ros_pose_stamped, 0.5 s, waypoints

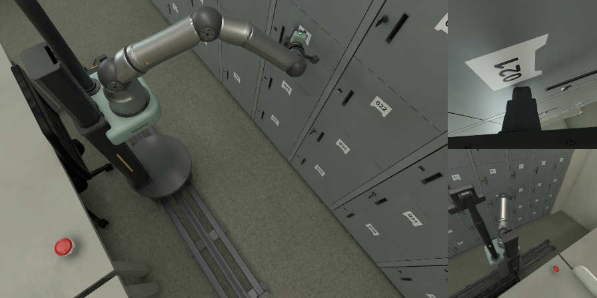R 734 -170 257, 65 74 -18, -27 0 -96, 0. Camera -11 -749 1114, 23 33 -92, 82 -57 0
pose: {position: {x: 0.7338, y: -0.1695, z: 0.2575}, orientation: {x: -0.688, y: 0.342, z: -0.162, w: 0.619}}
gripper: {position: 0.0000}

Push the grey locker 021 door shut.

pose: {position: {x: 0.6604, y: -0.1911, z: 0.2630}, orientation: {x: -0.687, y: 0.345, z: -0.165, w: 0.618}}
gripper: {position: 0.0701}
